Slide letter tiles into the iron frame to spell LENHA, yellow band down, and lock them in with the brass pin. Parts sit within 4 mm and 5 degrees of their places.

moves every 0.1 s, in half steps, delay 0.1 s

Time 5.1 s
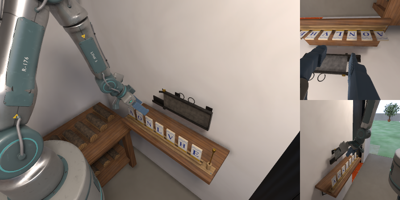C540 R473649422546580537446492584062e432506375

R439560546508492477497
R437564546508490477497
R437564546506488477497
R435564547505486482500
R435566547507484488500
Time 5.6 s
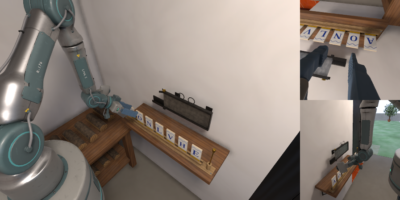C540 R456667435557568546438500578059e418528399

R442570545504486493500
R453572544503488495500
R464566540502490499500
R474558533
R486546523501496502500
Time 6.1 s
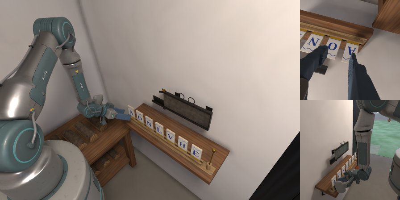C540 R445685447556564553431501572059e408549410

R493534517
R497520509
hold
hold
hold
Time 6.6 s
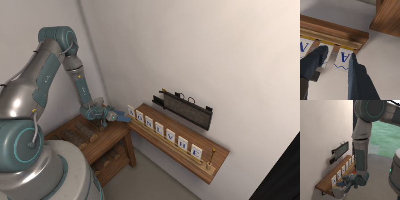C540 R444691450555565553430500571059e408554412

hold
hold
hold
R499494496
hold
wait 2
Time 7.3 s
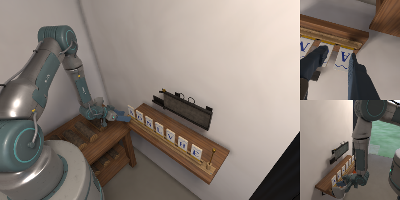C540 R444690449555565553430500571059e408553412

R503500510
R505504524
R513514536502500499500
R518522538
R522522531
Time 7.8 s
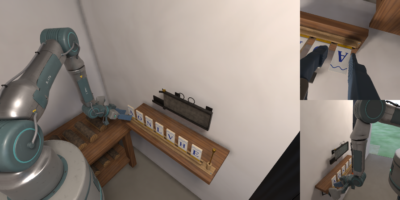C540 R446693457555564554430500571059e410557413

R519516521
R516510510
R510504505
R505500503
hold
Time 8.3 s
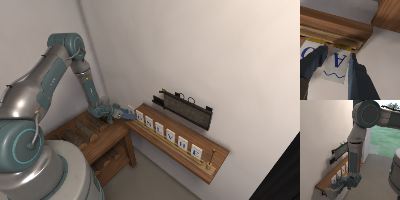C540 R450697461555564554430500571059e413561413

hold
R499496498500500500483
hold
hold
hold
hold
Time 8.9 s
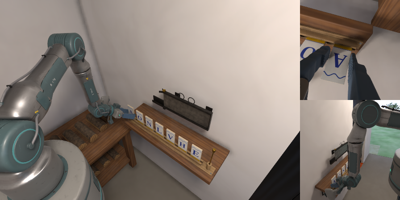C540 R450697461555564554430500571054e413561413

hold
R499482496
R499464498
R502436501
R508414506
R517402516
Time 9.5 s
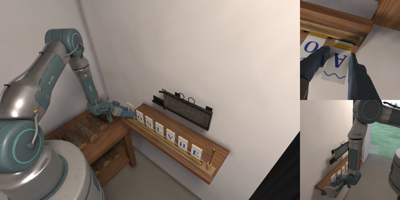C540 R450687461555564554430500571054e413550410

R530404522
R545412518
R557420503
R571436478
R580454461502498499500
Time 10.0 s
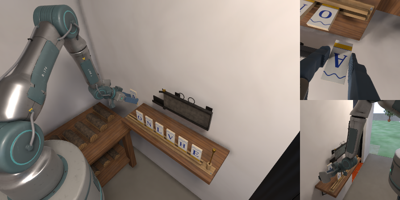C540 R461665465555564554430500571054e421531400

R584468452
R579472451
R567476459502500499500
R550480466
R535486477
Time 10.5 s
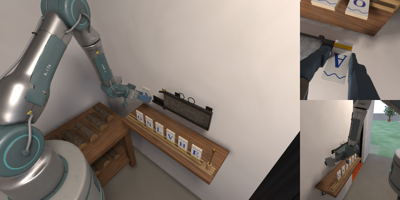C540 R481658454554564555429499570054e436525391

R521490485
R510494491
hold
hold
R499496498
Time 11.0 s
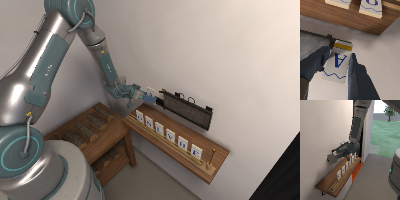C540 R485656452554564555429499570054e438524390

hold
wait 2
R510494505499500498500
R522492516
R528496525501500498500
R530502529
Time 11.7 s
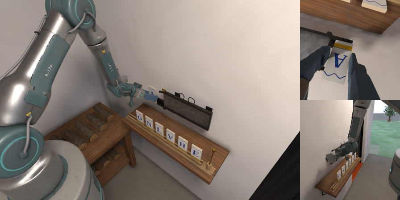C540 R489656455555563555429500571054e439525390

R520514519
R508522506499500498500
R506520492
R512512486
R524504476
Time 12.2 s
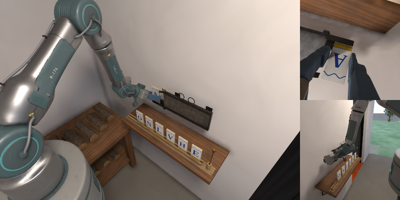C540 R493661457556562555429501571054e442531393

R531498470
R534498467
R534498467
R535496464
R535496464
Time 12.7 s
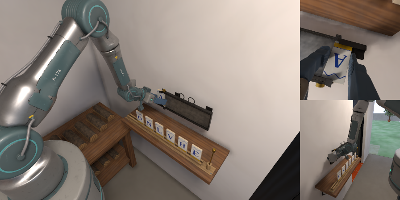C540 R502661449555562555429501570054e450530388

R529496470
R521496479500500500510
R509498489500500500506
hold
hold
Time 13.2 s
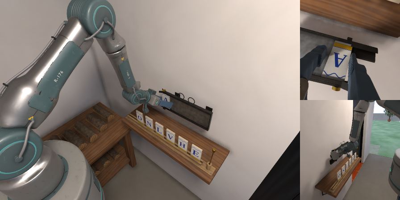C540 R506661445555562555429500570060e454530385

hold
R499496498
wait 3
R490498486
R479498473
R474500447
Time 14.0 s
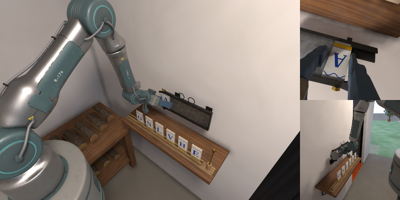C540 R505661444555562555429501570060e453529385

R477506425
R497514409501502502500
R518520407
R530522405499500502500
R531522403
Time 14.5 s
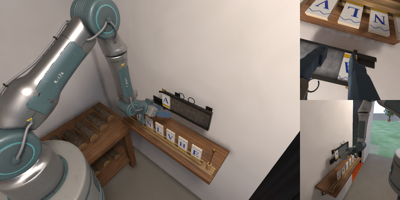C540 R505665423555563555429500571060e463530378

R531520403498502501500
R529522403
R530524407
R529530410
R524546426501502502500
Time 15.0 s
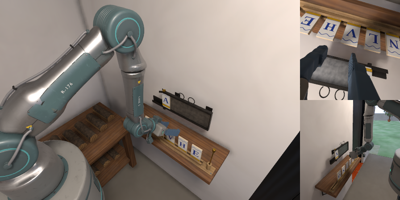C540 R513671398555564554430500571060e480536362

R515564445
R506566471
R501556489
R498538499
R498522501
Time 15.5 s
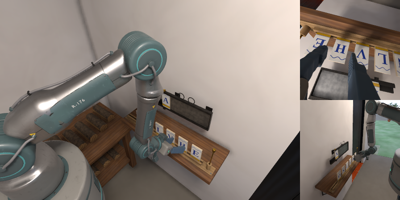C540 R517687388555564554430499572060e490552358

R498508501
hold
hold
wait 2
R496498501
hold
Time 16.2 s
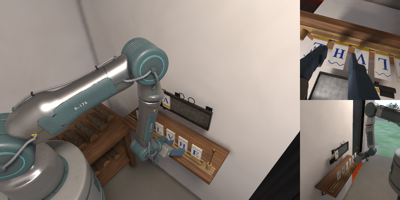C540 R517689388555564554430499572060e490553358

R496498501
hold
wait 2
R506504498
R515514500
R521524508
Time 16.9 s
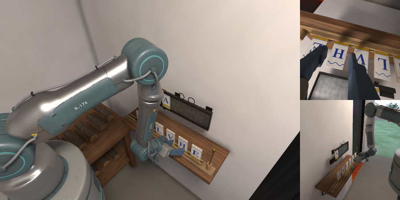C540 R517690389555564554430499572060e491555358

R524528518498500499500
R520524519
R517514516
R511508509
R506504506
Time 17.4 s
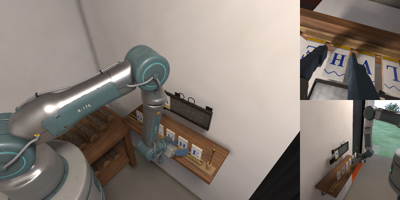C540 R523696393555565553430501572060e491560360

R503500503
R501498502
hold
R498498501502500499482
hold
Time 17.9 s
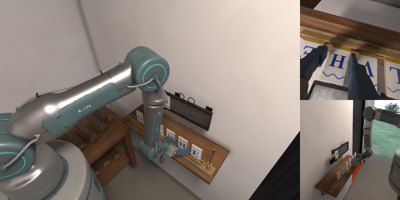C540 R524697393555565553430500572060e491561360

R498498499500500500500
hold
hold
hold
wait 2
R498482501
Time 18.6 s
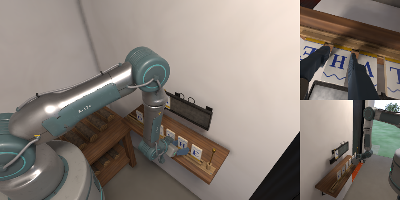C540 R524697393555564553430500572054e491561360

R498464501
R501434504
R505414509
R514404519
R520406532
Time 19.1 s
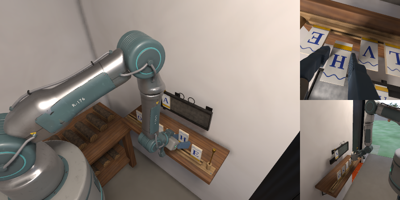C540 R526680395555564553430500572054e486544359

R512412547
R493422559
R465444569
R442468576
R432480579
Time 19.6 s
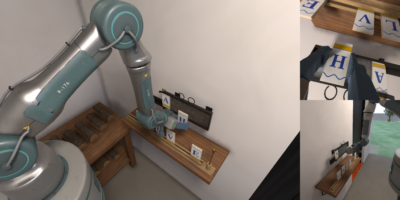C540 R521664411555565553431500572054e472528367

R432482579502498499500
R431482577
R431484575
R431484575
R433482577
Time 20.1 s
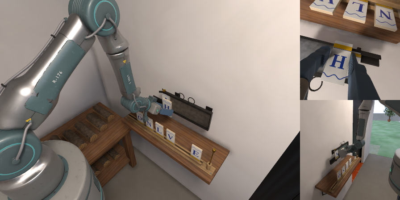C540 R503660432555564554430500572054e455526381

R435482574502498499500
R437484569
R447486558
R460488546500498500500
R473490529
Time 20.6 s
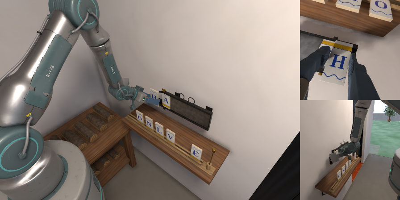C540 R488657450555564554430500571054e440524389

R484492517
R491496505
hold
hold
hold
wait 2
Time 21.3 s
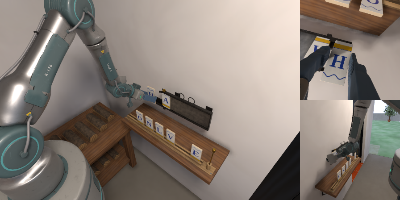C540 R486656452554564555429500571054e438524390

R503496495
R502496493
hold
hold
hold
R509498508
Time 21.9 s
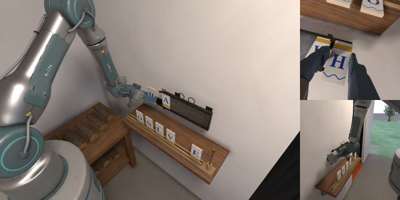C540 R486656452554564555429500571054e438524390

R518498519501502498500
R527500525
R527504527
R520514517
R509522503499500498500
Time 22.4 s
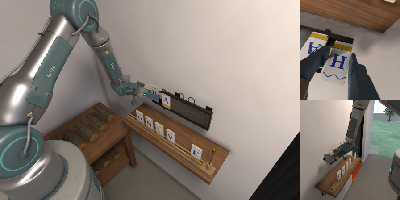C540 R492658458555564554430500571054e441529392

R507518489
R513510481
R523502474
R529498470
R532498467
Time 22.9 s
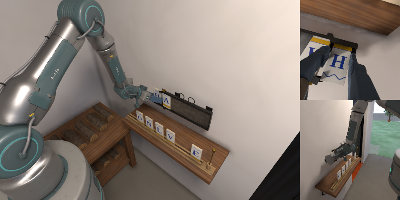C540 R496661454556563554430501571054e445531391

R534498467
R535498464
R535498464
R529498470
R519498480501500502510
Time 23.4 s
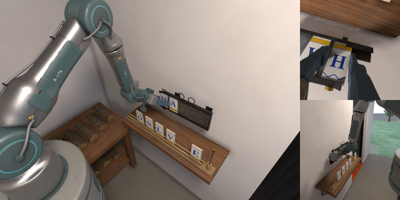C540 R505661446556563554430501571054e452530386

R509498489501500502506
hold
hold
hold
hold
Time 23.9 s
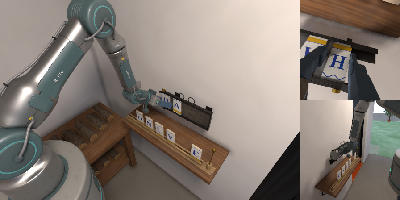C540 R507662445555564554430500571060e454530385

hold
hold
R498496499
hold
R499496498
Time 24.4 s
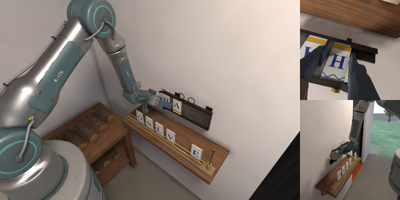C540 R506661445555563554430500571060e453530385

hold
hold
R490498486
R475498474
R452504460
R435510451
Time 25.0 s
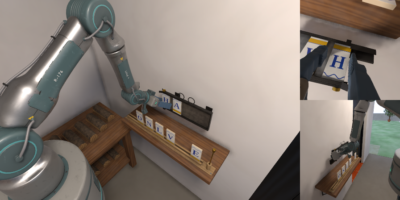C540 R503661442555563554430500571060e452529386

R421522453500502500500
R413532460
R412542466
R417546469
R433558472498500501500
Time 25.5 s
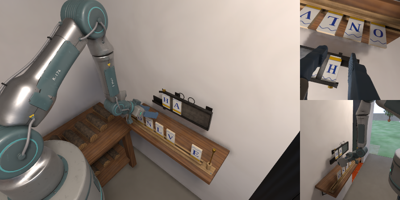C540 R482670431555564554430500572060e443535395

R452568479
R473568487
R490558495
R499540496
R499524498
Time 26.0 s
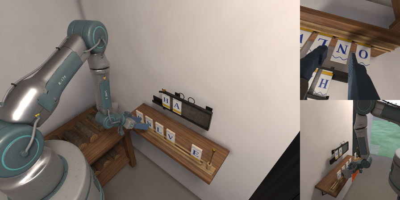C540 R473686428555564553430500572060e441550403

R499508498
hold
hold
hold
R507506502
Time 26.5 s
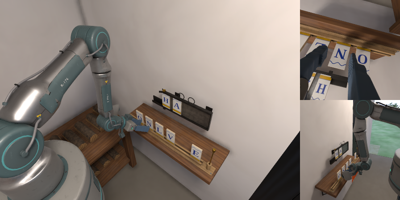C540 R473689428555564553430500572060e441553404

R513514509
R519522515
R522526518
R522524516
R519516513
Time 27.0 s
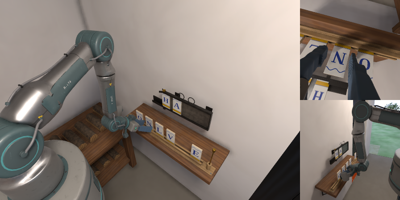C540 R478695432555564553430500572060e445559404

R513508509
R507502504
R504500501
hold
hold
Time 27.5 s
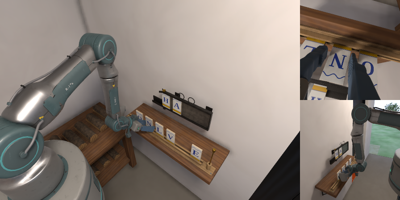C540 R480697434555564553430500572060e446561404

R499496498500500500482
hold
hold
hold
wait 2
R499482498
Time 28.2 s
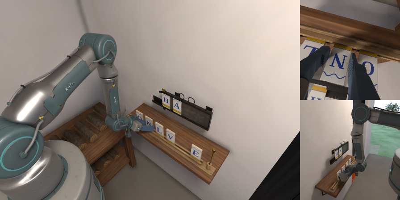C540 R480697434555564553430500572054e446561404

R499460498
R505430503
R511408507
R520398519
R528400531
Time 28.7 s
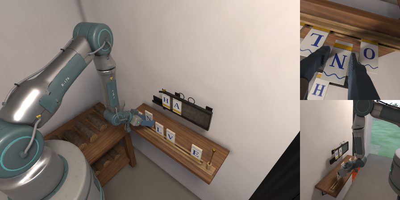C540 R481681435555564553430500572054e444542398

R525404542
R520410551
R511428549
R505444544
R502464533
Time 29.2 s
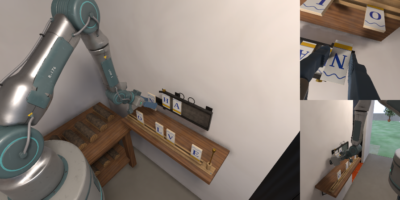C540 R486660448555564553430501572054e439525390

R499476519
R500488506
hold
hold
hold
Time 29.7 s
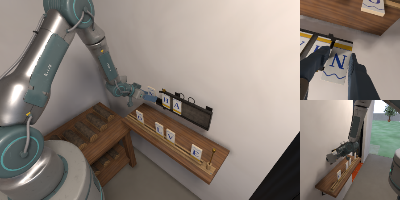C540 R487656452555564553430500572054e438524390

hold
hold
R501498496
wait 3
R509496508
R518496518
